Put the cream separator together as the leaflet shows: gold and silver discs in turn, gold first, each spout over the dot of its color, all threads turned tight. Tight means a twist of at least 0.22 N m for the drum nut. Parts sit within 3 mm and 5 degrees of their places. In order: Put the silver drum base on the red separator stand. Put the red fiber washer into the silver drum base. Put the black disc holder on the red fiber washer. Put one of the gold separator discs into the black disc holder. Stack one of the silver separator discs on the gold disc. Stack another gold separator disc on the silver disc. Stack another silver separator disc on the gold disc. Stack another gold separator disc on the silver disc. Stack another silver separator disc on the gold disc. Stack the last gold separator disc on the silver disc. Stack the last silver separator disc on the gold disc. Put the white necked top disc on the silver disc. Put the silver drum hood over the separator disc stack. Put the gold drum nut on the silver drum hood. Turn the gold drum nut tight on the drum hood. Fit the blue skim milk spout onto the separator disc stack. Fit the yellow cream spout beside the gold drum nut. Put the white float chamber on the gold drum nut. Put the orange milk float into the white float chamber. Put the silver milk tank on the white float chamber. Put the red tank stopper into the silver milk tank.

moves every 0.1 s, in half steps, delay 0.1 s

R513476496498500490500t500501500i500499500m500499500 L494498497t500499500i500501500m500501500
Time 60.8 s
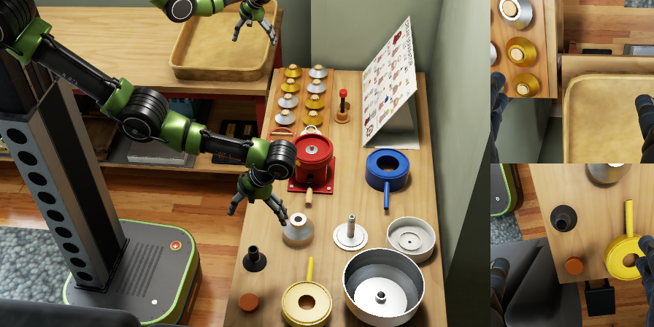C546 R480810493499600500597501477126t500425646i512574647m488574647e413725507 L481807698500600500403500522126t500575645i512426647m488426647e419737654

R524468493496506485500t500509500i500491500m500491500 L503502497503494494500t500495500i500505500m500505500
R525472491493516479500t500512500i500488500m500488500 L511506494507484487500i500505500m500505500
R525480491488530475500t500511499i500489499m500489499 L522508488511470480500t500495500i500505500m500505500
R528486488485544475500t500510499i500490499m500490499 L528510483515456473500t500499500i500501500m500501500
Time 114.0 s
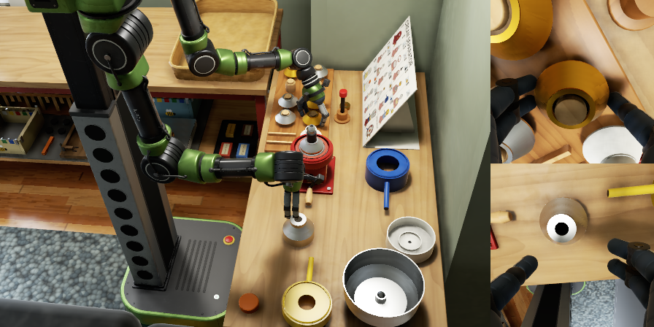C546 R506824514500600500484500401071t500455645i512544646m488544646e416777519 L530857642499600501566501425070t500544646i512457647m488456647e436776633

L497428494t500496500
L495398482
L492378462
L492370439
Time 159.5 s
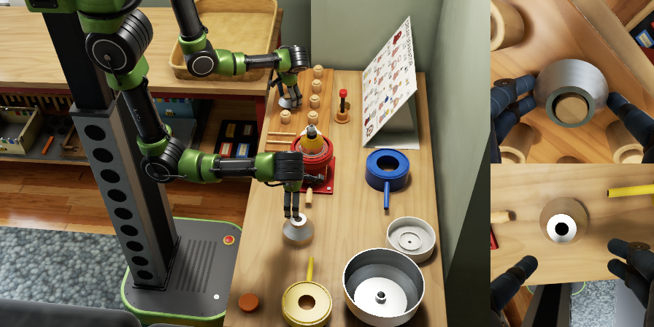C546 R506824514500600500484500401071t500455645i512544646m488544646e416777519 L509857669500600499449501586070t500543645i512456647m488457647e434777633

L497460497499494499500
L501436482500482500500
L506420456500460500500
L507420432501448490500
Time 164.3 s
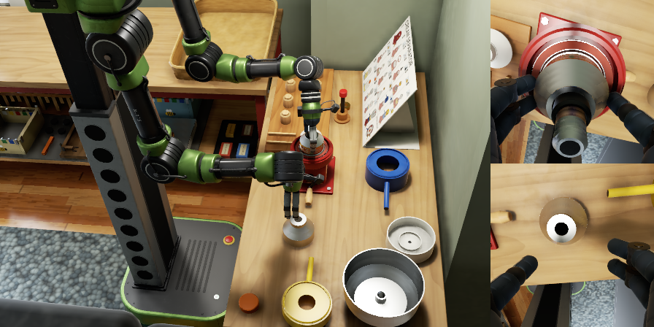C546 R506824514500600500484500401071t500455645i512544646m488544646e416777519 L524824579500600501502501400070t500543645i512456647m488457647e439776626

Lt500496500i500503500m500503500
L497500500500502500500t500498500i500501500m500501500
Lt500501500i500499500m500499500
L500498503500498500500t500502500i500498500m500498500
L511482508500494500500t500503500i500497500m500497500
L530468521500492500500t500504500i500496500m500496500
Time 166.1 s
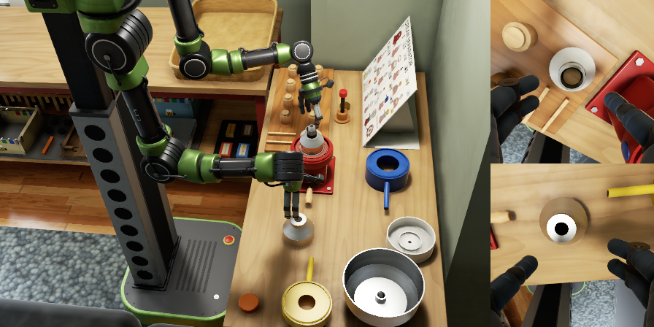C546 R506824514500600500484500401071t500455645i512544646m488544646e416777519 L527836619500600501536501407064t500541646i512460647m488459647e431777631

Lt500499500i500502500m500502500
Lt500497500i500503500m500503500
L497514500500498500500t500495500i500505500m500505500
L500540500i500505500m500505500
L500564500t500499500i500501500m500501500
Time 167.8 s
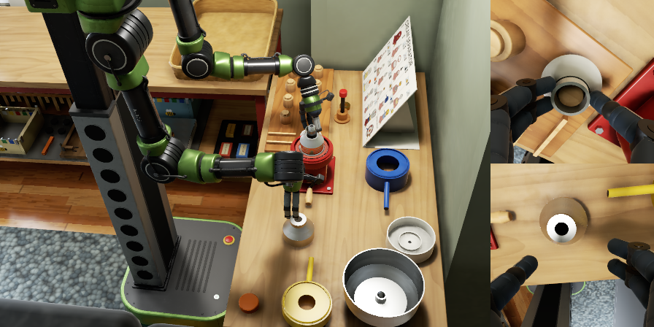C546 R506824514500600500484500401071t500455645i512544646m488544646e416777519 L527850619499600502536502407034t500525646i512475647m488474647e433777631

L497476500t500490496i500507498m500508498
L497448500500498500500t500490497i500509498m500509498
L497412494500494500500
L497386486500488500500
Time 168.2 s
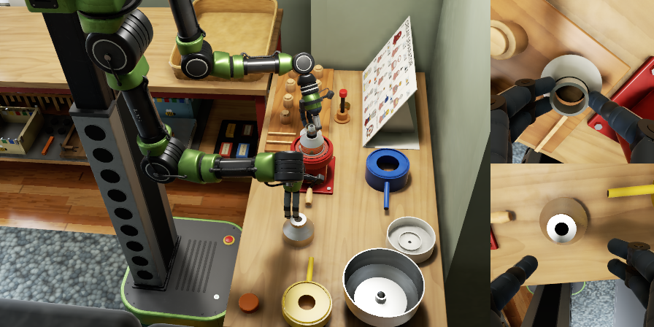C546 R506824514500600500484500401071t500455645i512544646m488544646e416777519 L527847619499600502536502407031t500523644i512475646m488474646e432777631

L495368470500482500500m500509498
L495364453500478500500
L492368434500478500500
L492374417500476500500
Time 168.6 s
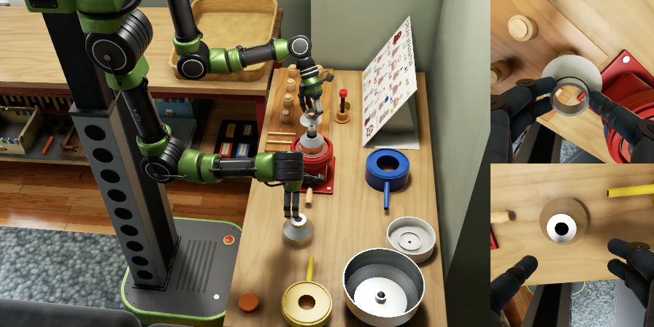C546 R506824514500600500484500401071t500455645i512544646m488544646e416777519 L527825615500600502544502410031t500523645i512476646m488475646e429777631

L490386401500476500500
L490398390500476500500
L490418381499478501500t500492498i500507498m500508498
L488442380497480500500t500494499i500505499m500506499
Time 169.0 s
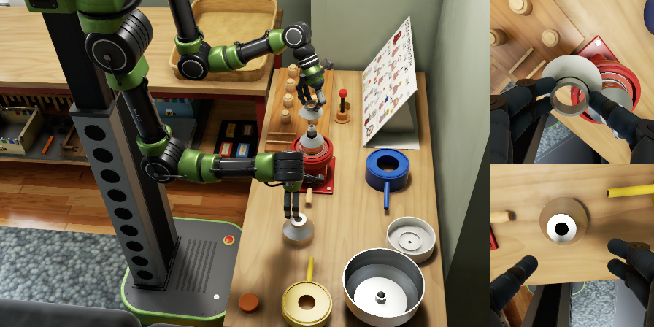C546 R506824514500600500484500401071t500455645i512544646m488544646e416777519 L526805599500600502556502417031t500523645i512476646m488475646e432777629

L490482401497484500500
L490514429499488499500
L494524463
hold
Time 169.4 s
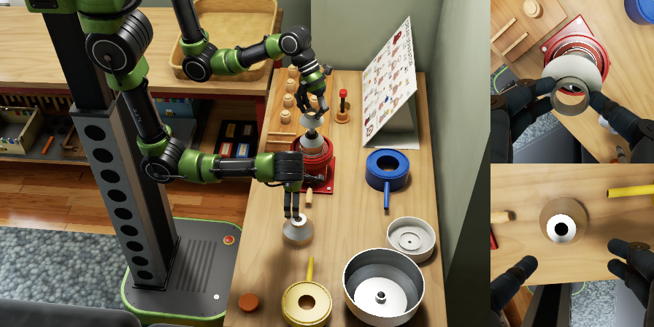C546 R506824514500600500484500401071t500455645i512544646m488544646e416777519 L525799581499600501565502424032t500524645i512476646m488475647e436776626

hold
hold
hold
L499520501500500503500
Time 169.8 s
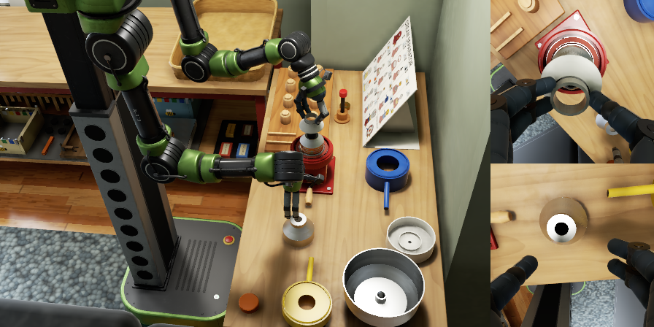C546 R506824514500600500484500401071t500455645i512544646m488544646e416777519 L524801579500600501565501424032t500524645i512476646m488475647e436776626

L499540501499500504500
L499556501
L499562501
L499562501499500501500
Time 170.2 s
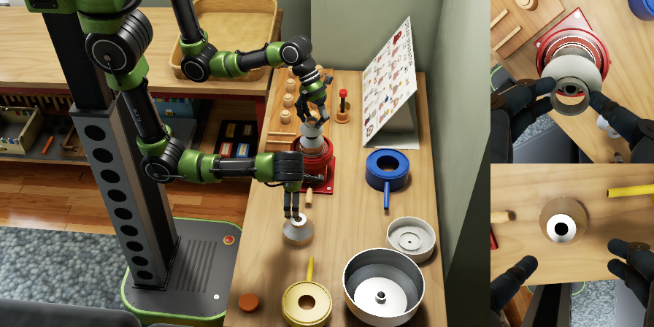C546 R506824514500600500484500401071t500455645i512544646m488544646e416777519 L524806579498600501565502424032t500524645i512476646m488475647e435776626

L497556500
L496538501
hold
hold
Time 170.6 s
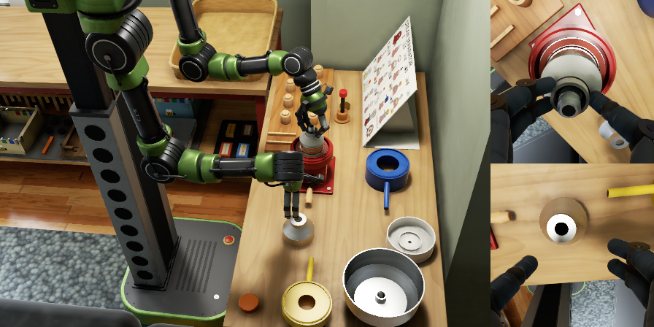C546 R506824514500600500484500401071t500455645i512544646m488544646e416777519 L525815579497600500565502424032t500524645i512476646m488475647e434777627

hold
hold
R503516508500490500500 Lt500497499i500502499m500503499
R509530517497480500500 Lt500499500i500500501m500500501
R513540524497474500500 Lt500501500i500498500m500498500
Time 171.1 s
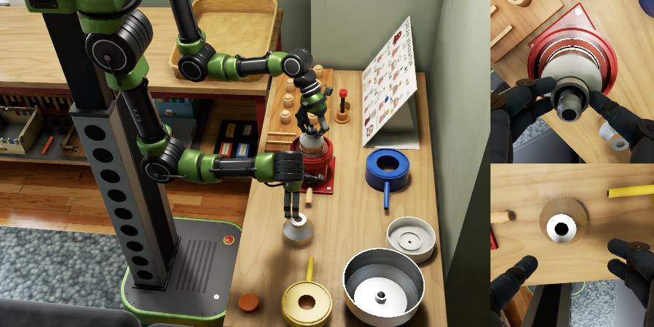C546 R506824514500600500485500401071t500455645i512544646m488544646e417777519 L524816579497600500565502424032t500524645i512476646m488475647e433777627

R512540525497474500500 L499498501t500503500i500497500m500497500
R507528518499480499500 L499484513499498501500t500504500i500496500m500496500
R502516510 L500468531496494504500t500509500i500492500m500493500
R499506504 L501466568489488511500t500511500i500490500m500490500
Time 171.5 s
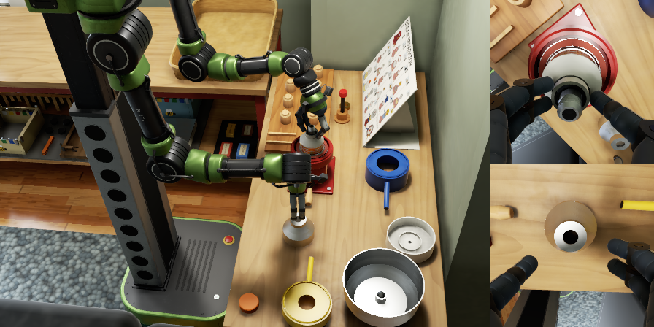C546 R509831518500600499500499400071t500455645i512544646m488544646e420776519 L525815580497600500566502425038t500527645i512473647m488472647e433777627

L502474605483482517500t500509500
L503490634478478520500i500495500
L505500647473474522500
L505510653471472524500t500501500
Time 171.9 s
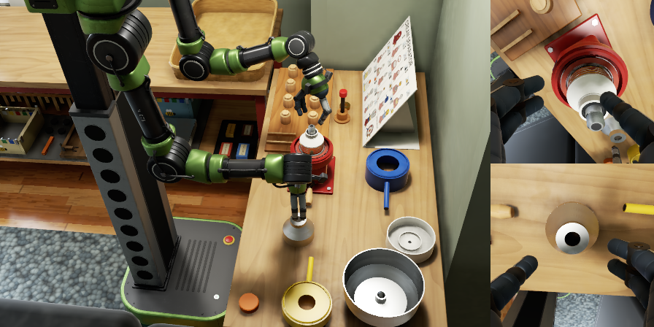C546 R509831518500600499502499400071t500455645i512544646m488544646e420776519 L525810595489599491572502431058t500538645i512463647m488463647e433777629

L505516653469472523500
L505522653469472523500
L504530651469472520500
L504538646469474517500
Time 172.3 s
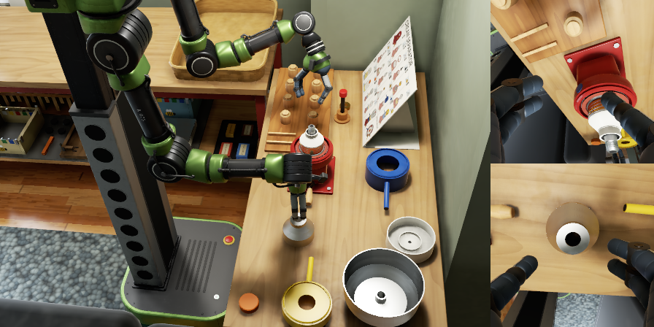C546 R509831518500600499502499400071t500455645i512544646m488544646e420776519 L526812620479593470582500443059t500539645i512463647m488462647e436776633

L503548634472476515500
L502554607478480512500
L500554575483486509500
L498538540
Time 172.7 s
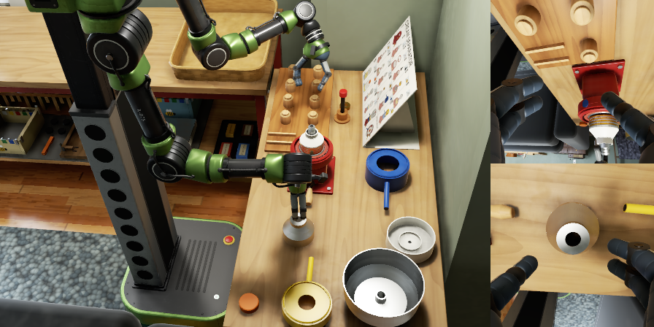C546 R509831519500600499502499400071t500455645i512544646m488544646e420776519 L527819643476583450590500456059t500539645i512463647m488462647e444775640

L496520516499496501500
hold
hold
L497500500500500500500
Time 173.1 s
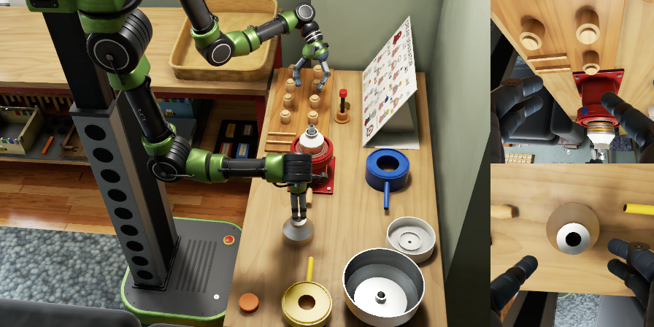C546 R509831519500600499502499400071t500455645i512544646m488544646e420776519 L527824648476581446591500459059t500539645i512463647m488462647e446774642

L497500500
hold
R499510499t500505500i500495500m500495500
R499528499
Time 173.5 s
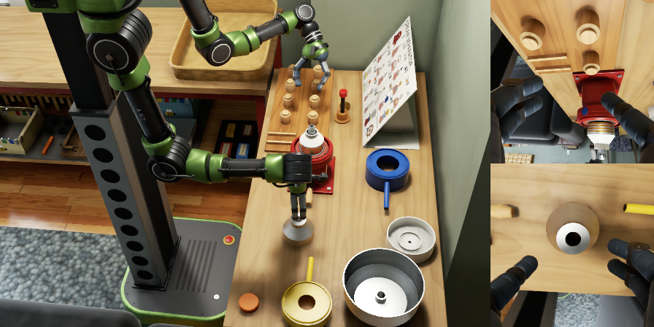C546 R509831519500600499502499400071t500455645i512544646m488544646e420776519 L527824648476581446591500459059t500539645i512463647m488462647e446774643

R499548499500498500500t500505500i500495500m500495500
R496566499i500498500m500498500
R497570500t500510499i500493500m500493500
R497566500500500500500t500504500i500497500m500497500
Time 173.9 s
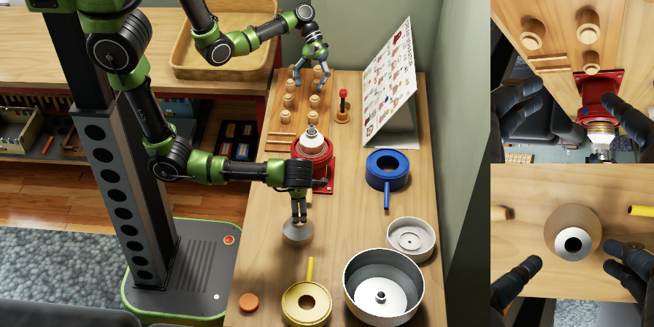C546 R509838518500600499503499400061t500461645i512539646m488539646e421776519 L527824648476581446591500459059t500539645i512463647m488462647e446774643

R497550500t500509498i500492499m500492499
R496530499500502500500t500504500i500494500m500494500
Rt500504500m500490500
Rt500503501i500496500m500496500
